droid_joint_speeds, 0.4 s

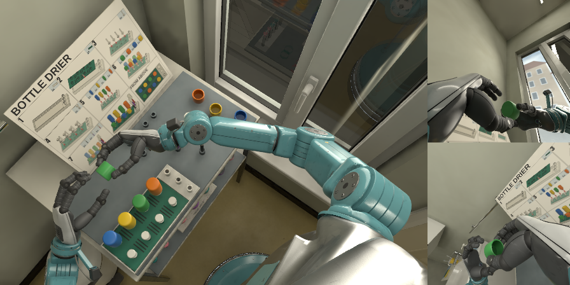R joints 26 32 -26 100 84 -31 56, 543 -88 233, 7 100 0, 96 -7 -26, 32, tips 15 23 124, 22 70 125, 4 70 126. L joints 67 12 -104 43 51 75 67, 545 -35 230, -7 -100 0, -50 4 -87, 54, tips 15 -12 125, 22 -81 125, 4 -81 126. Torso joints 317. Base. Camera 216 -3 1035, 18 -31 -93, -85 -53 1

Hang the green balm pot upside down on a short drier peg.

[0.00, 0.00, 0.00, 0.00, 0.01, 0.00, -0.01, 0.82, 0.000, 0.000, 0.000, 0.000, 0.000, 0.000, 0.000, 0.000, 0.000, -0.03, -0.09, 0.03, -0.08, 0.01, 0.01, 0.01, 0.54, 0.000, -0.014, 0.000, 0.000, 0.011, 0.000, 0.000, 0.013, 0.000, 0.000, 0.000, 0.000, 0.000]
